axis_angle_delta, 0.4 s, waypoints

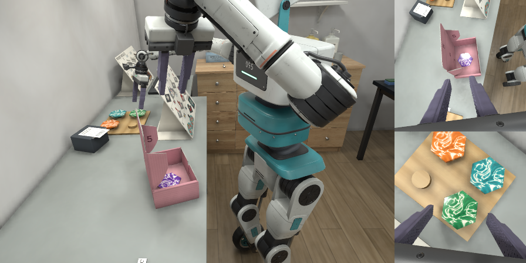R 474 -625 87, 25 4 -97, 15 -99 0, 111. L 460 175 423, 8 -42 -90, -100 0 -9, 38. Base. Camera 598 757 625, -28 -83 -48, -94 34 -4

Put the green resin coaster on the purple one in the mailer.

right position: 1.0 0.2 -5.1; rotation: -0.52 -0.85 -0.05 0.2
left position: 0.0 0.0 0.0
base: 0.0 0.0 0.0
